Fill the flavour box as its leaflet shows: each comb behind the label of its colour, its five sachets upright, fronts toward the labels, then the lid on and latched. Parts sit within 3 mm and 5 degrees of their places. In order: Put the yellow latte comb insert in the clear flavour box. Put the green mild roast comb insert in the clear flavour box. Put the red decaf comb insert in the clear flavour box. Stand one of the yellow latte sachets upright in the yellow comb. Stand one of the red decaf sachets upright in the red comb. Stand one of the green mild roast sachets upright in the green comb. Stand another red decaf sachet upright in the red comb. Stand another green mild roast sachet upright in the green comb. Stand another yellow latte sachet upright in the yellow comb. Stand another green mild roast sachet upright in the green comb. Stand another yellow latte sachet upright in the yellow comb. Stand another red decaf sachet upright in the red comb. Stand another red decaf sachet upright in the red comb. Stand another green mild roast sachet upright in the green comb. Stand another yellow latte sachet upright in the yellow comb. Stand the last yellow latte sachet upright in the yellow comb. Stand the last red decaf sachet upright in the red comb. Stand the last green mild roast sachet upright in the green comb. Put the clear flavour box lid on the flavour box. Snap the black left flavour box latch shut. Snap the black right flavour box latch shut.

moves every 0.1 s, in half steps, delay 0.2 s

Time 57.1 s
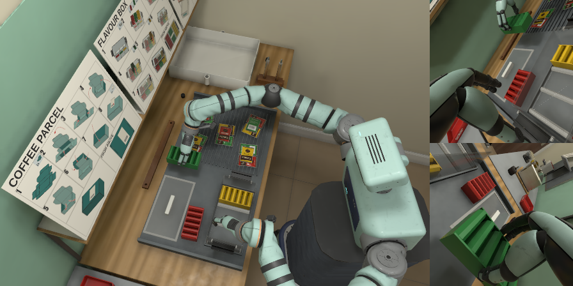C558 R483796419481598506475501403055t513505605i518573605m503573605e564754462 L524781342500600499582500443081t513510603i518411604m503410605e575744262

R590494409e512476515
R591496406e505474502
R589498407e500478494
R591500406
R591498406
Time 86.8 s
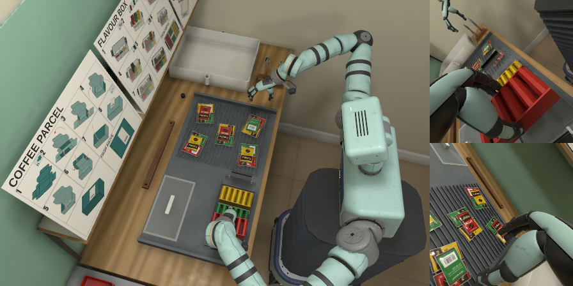C558 R557782481500600500400500500063t512501604i518577606m503577605e648733512 L524795352500600500475500403056t513492605i517424606m503425605e561762275

Lt499488499m501508499
hold
L501498497500502500500
L499502498501506504500
L499504496500508506500
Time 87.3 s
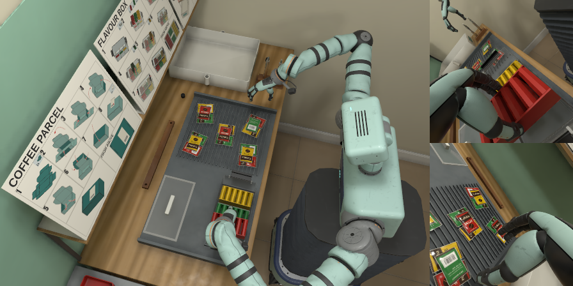C558 R557782481500600500400500500063t512501604i518577606m503577605e648733512 L524796352500600500475500403056t513492605i518424606m504425605e561763275

hold
L502498499
hold
hold
L502502499
L502510499502498499500
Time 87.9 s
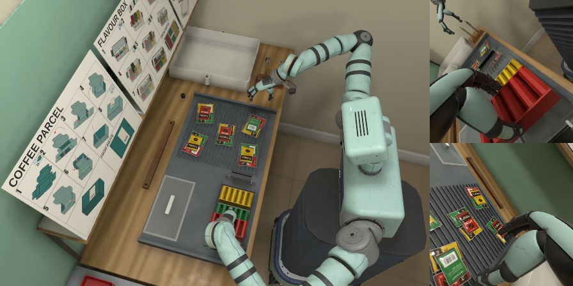C558 R557782481500600500400500500063t512501604i518577606m503577605e648733512 L524797352497600500471499404056t513492605i518424606m504425605e561763275

L502512499
L502510499500498500500
L502506499500498500500
hold
hold
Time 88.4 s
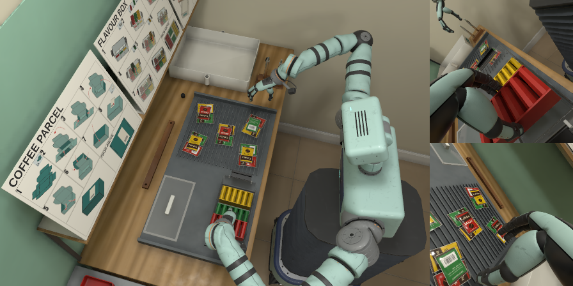C558 R557782481500600500400500500063t512501604i518577606m503577605e648733512 L523800352498600500473500404056t513492605i518424606m504425605e561765274

hold
L504532499
L504568499
L502580499
L502572499
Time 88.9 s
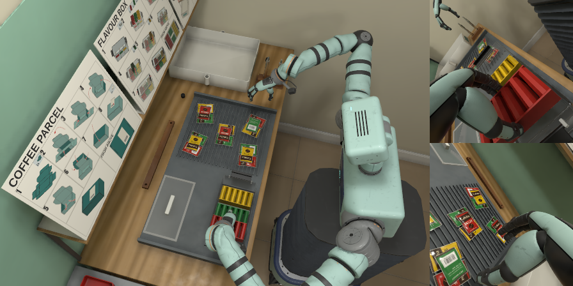C558 R557782481500600500400500500063t512501604i518577606m503577605e648733512 L524805352498600500473500404056t513492604i518424606m504425605e561767274

L504554499
L504532499
L504514499
hold
L501500497t501487499
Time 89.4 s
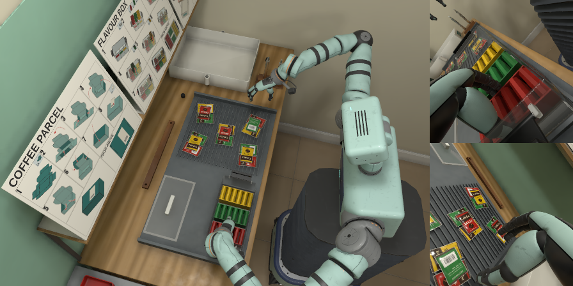C558 R557782481500600500400500500063t512501604i518577606m503577605e648733512 L524821352498600500473500404056t512493604i518424606m504425605e563776275

hold
L502498499
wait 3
Lt501489500m500506500
Lt501495500i500502500m500503500
Lt500501500i500499500m500499500
Lt500501500
Lt500501500i500498500m500498500
Lt500502500i500497500m500497500
Li500498500
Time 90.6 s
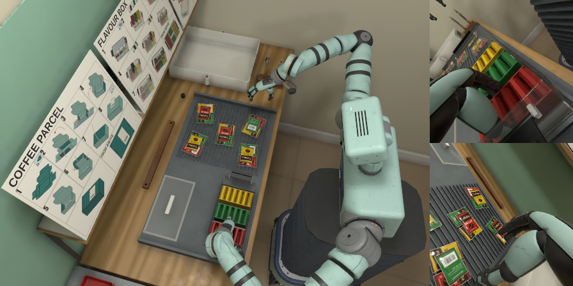C558 R557782481500600500400500500063t512501604i518577606m503577605e648733512 L524821352498600500473500404059t512495605i518423606m504424605e563777275

Li500501500m500497500
Lt500502500i500503500m500496500
Li500503500
L502496499t500503500m500495500
L502478499t500503499
L501454497i500501500
L501424497m501500500
L501402497t500504499m500502500
L501392497t500505500m500503500
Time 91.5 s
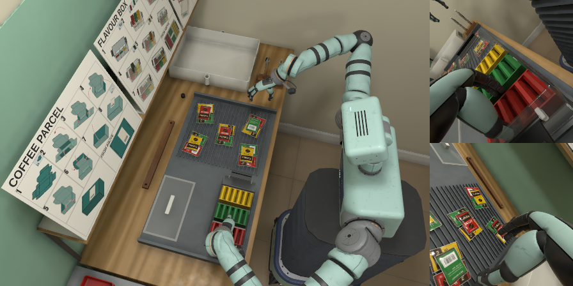C558 R557782481500600500400500500063t512501604i518577606m503577605e648733512 L524816352498600500473500404060t512495605i518425606m504420605e563774275

L502392499t500504500i500499500
L502426499t500502501
L502470499i500498499
Lt500499500
Li500499500
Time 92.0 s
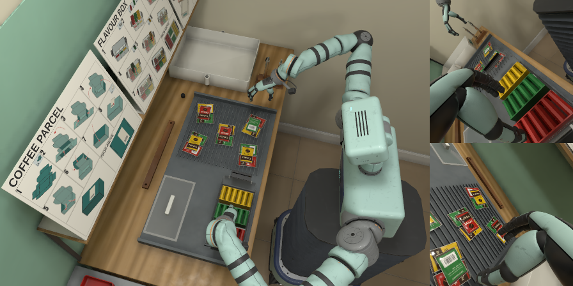C558 R557782481500600500400500500063t512501604i518577606m503577605e648733512 L524791352497600500473500404064t512500604i518424606m504422605e561761275

Li500499500
B497495502
B491484506
L506494504 B485471511
B479461514
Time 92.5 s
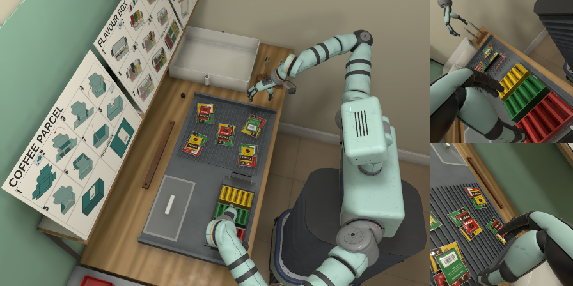C558 R557782481500600500400500499063t512501604i518577606m503577605e649733513 L525792352498600501473500404064t512499604i518423605m504422605e561761275

B475453517
B473449519
B473449519
B475453517
B480461514
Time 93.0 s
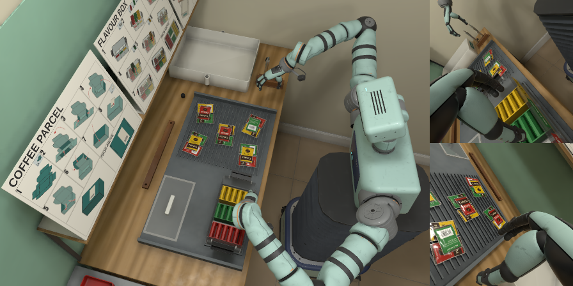C558 R569782500500600500400500492063t512501604i518577606m503577605e658733537 L545791369498600500480500402064t512499604i518423605m504422605e587761294

L498500494 B485472511
B491485506
hold
hold
hold
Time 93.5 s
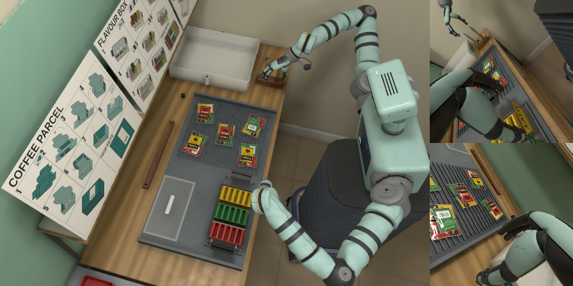C558 R574783509500600499401500489063t512501604i518577606m503577605e660733549 L555791377498600500483499401064t512499604i518423605m504422605e599761303

hold
hold
hold
hold
hold
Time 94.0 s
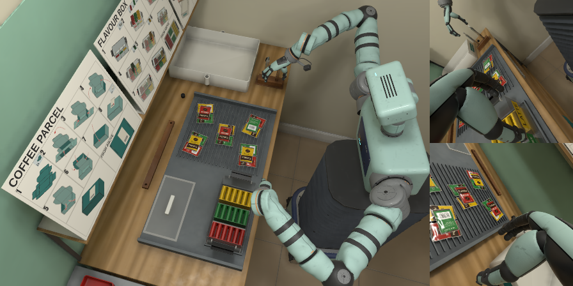C558 R574782509500600500401500489063t512501604i518577606m503577605e661733549 L554791377498600500483500401064t512499604i518423605m504422605e599761303

R488496468500504500500t500497500i500503500m500503500 L487496494500476500500t500496500i500503500m500503500
R475500439499510498500t500492500i500508500m500508500 L474492493500452500500t500491500i500509500m500509500
R464520420500514496500 L469492490502446499500t500487500i500513500m500512500
R459542407500514496500 L469492490502446499500t500488500i500513500m500512500
R457554401499514498500 L467492493500444500500t500489500i500512500m500512500
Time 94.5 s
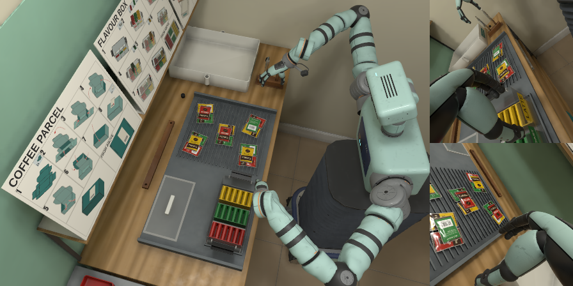C558 R570783500501600499400501494074t512496605i518583606m503582605e653733549 L550790376498600500506500400054t512494604i518428605m504427605e600760302

R457554401499516498500e358522451 L467492493501444502500t500490500i500505500m500510500
R458554400499516498500e363520436 L469492492501444502500t500498500i500505500m500505500
R458554400499514498500 L471490492500444500500t500497500i500503500m500504500
R457554401501514497500 L471490492500444500500t500501500i500501500m499500500
R457554401501516497500 L469492492501446502500t501495499i500502499m500502499
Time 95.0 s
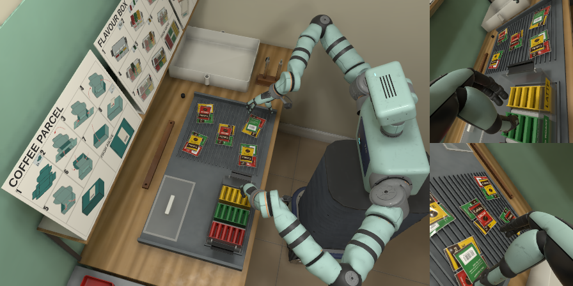C558 R557799473505600499401505509079t512493604i518585606m503585605e616737539 L541789373499600499556500417027t512481604i518441605m504442605e602756300

R457554401499516498500 L467492493501446502500t500499500i500501500m500501500
R459556407499514498500 L470492494500444500500t500498500i500502500
R470558430499510498500 L470490494500444500500t500494499i500504500m500502500
R484556457498508501500 L473490495501448502500t500499500i500501500m499500500
R493536481 L485492499501468502500i500499500
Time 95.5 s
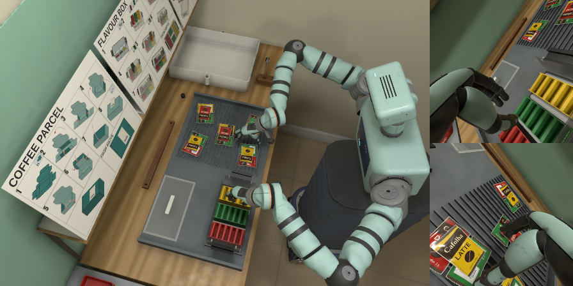C558 R544816445509600499403509523079t512493604i518585606m503585605e587748509 L531788371500600500592500462022t513478604i518444605m504444605e598752304

Lm500499500
hold
hold
hold
hold
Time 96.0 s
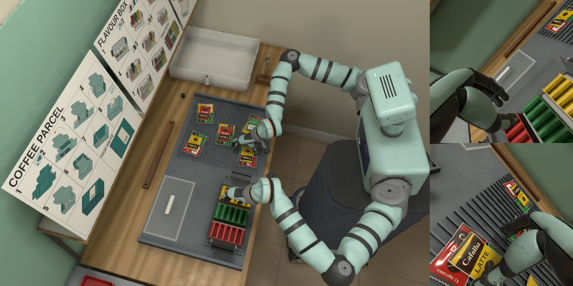C558 R543821442508600498404509525079t512493604i518585606m503585605e586752505 L528787371500600500597500475022t513478604i518443605m503443605e597751306

hold
R501498504 L501496504
hold
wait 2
R503506501499500498500
R505516502
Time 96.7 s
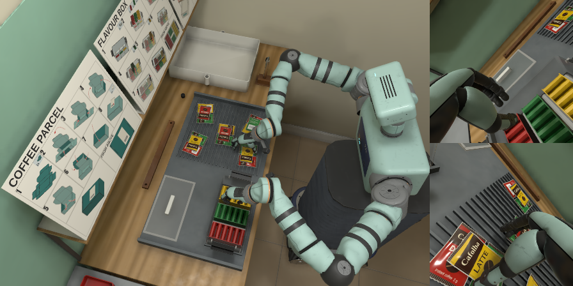C558 R543821443508600498404509525079t512493604i518585606m503585605e586752506 L528787371500600500597500475022t513478604i518443605m503443605e596751306

R503518503
R503514501
R503512501
R503510501
hold
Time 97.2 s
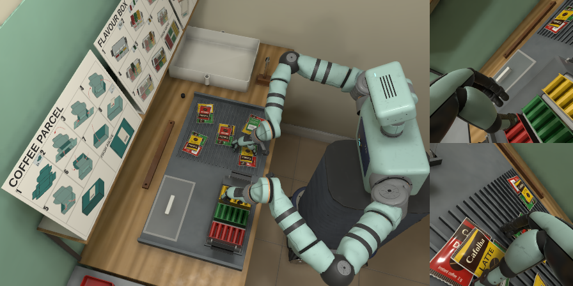C558 R543826443509600497404510525079t512493604i518585606m503585605e586755506 L528787371500600500597500475022t513478604i518443605m503443605e596751306

hold
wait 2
R498498501t500503500m500497500
R496498501t500508500i500494500m500491500
R497498503499500498500t500512500i500491500m500488500
R497496503t500511500i500491499m500488500
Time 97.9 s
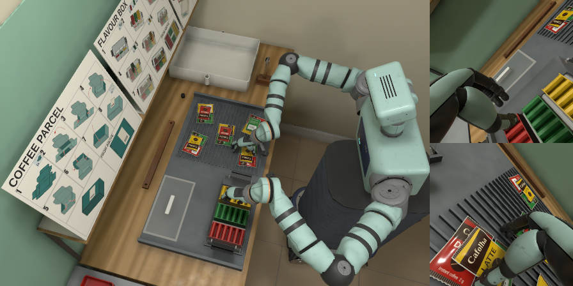C558 R543827443509600498404510525074t512496605i518583606m503582605e586756505 L528787371500600500597500475022t513478604i518443605m503443605e596751306

R496496501499500498500t500511499i500504499m500502500
R496496501499500498500t500512500
R499498503499500498500t500508500i500505500m500501500
R495498504499500498500t500502500i500495500m500496500
R493498505t501503500i500491500m500493500
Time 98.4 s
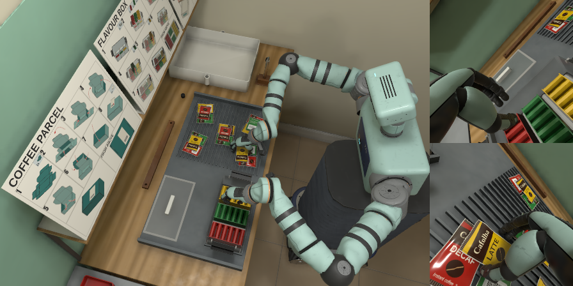C558 R542827443511599497404512525053t512513604i518579606m503579605e586756505 L528787371500600500597500475022t513478604i518443605m503443605e596751306

R493498505499500498500t501505500i500491500m500494500
R494498502499500496500t501508499i500492500m500494500
R496498501t501509498i500492499m500495499
R497498503499500496500t500509498i500492499m500495499
R495498504t500509498i500491498m500494499
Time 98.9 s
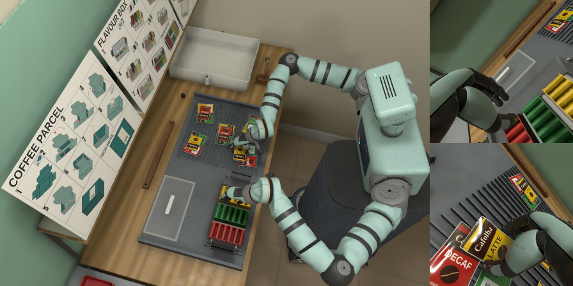C558 R539827444514599496404514524039t513518604i518569606m503570605e586756505 L528787371500600500597500475022t513478604i518443605m503443605e596751306

R495498504499500496500t500505499i500494499m500495500
R494498502499500496500t500500501i500497500
R496496501500500496500t500499501m500498501
R496496501498500494500t500500501i500498501m500498501
Ri500498500
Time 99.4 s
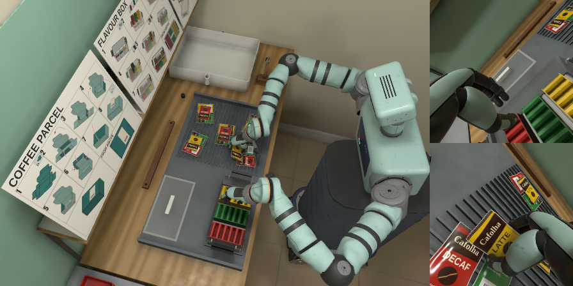C558 R538827444517598495405518524024t513525603i518562605m503563604e585757505 L528787371500600500597500475022t513478604i518443605m503443605e596751306

Rt500502500i500496500m500498500
Rt500503499i500495499m500497499
Ri500498500m500498500
R503498501501500502500t500503500
R503496501503500507500t500503500i500499500m500499500
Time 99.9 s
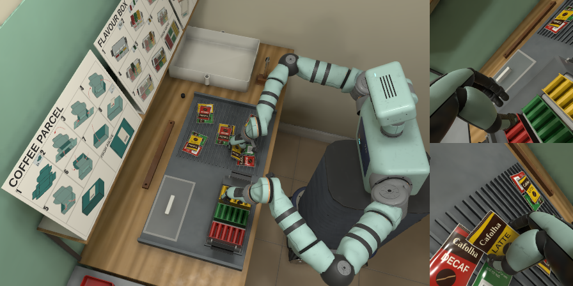C558 R537827444520598495405520524019t513527603i518558605m503559604e585757505 L528787371500600500597500475022t513478604i518443605m503443605e596751306

R504492500505500513500t500502500
R504492500504500516500t500502500i500498500m500498500
R504492500504500518500t500502499i500497499m500498500
R505492502504500518500t499496502i500499501m500500501
R504492500504500516500t499499502i500497501m500496501e499494496
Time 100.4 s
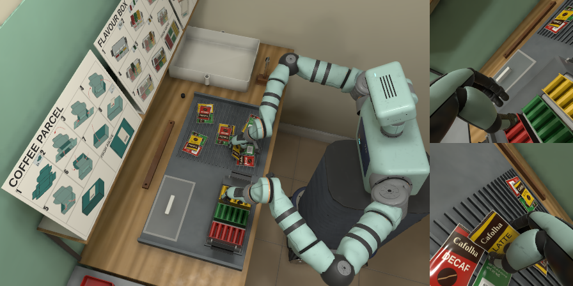C558 R537826445510600498404510525015t513530603i518557605m503557605e585756505 L528787371500600500597500475022t513478604i518443605m503443605e596751306

Ri500497501
Rt500503500i500494500m500495500
Rt500505500i500493500m500494500 L503498501
Rt500505500i500494500m500494500
Rt500505500i500493500m500494500
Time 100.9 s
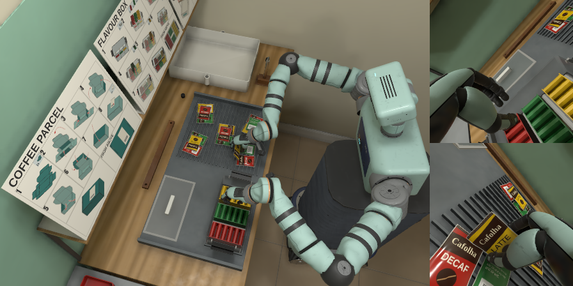C558 R537825445501600500403501525010t513529605i518552606m503553605e585755505 L528787371500600500597500475022t513478604i518443605m503443605e596751306

Rt500505500i500493500m500494500
Rt500501499m500494499
Rt500505498i499495498m500498499
Rt501512495i499493497m500498498
Rt502520492i499492496m500498498
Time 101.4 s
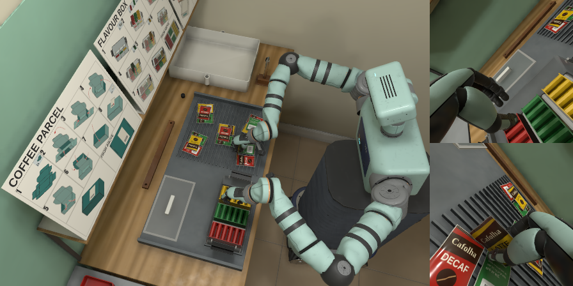C558 R537825445501600500403501525001t513531605i518544606m503545606e585755505 L528787371500600500597500475022t513478604i518443605m503443605e596751306

Rt503521492i499492496m501496498
R502490499499500503500i499492496 L499494509504498500500
R492454496493500503500t504519493 L478480544529492498500
R475418490484498502500i499493496m500495497 L456466583557484498500
R450412480469494503500 L446460601570480497500
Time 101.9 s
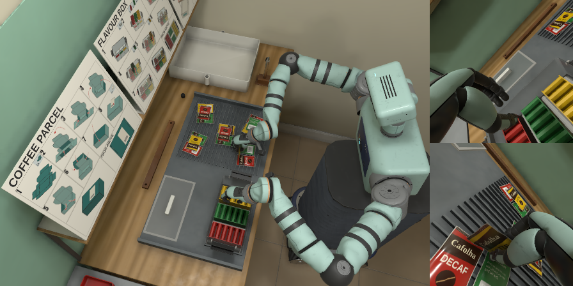C558 R536821444500600498403500525000t511533605i517542605m504546605e586753506 L526786375500600509597502477022t513478604i518443605m504443605e594752307

R427418470457490505500 L446460606574480498500
R415424468450490508500 L446462606574480498500
R413426466448490509500 L449468602570482499500
R414426464448490509500 L459488596556484501500
R419430466450490510500 L472506585539488500500
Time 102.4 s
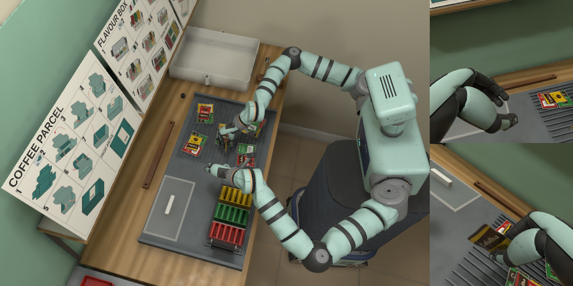C558 R517800435498592460401504516000t511533605i517542605m504546605e587753508 L511776405497573568600506498022t513478604i518443605m504443605e584763321

R452456480467494508500 L488508554520494501500
R485484495
hold
R504496499499502503500
Rt505519492i500493496m500496498
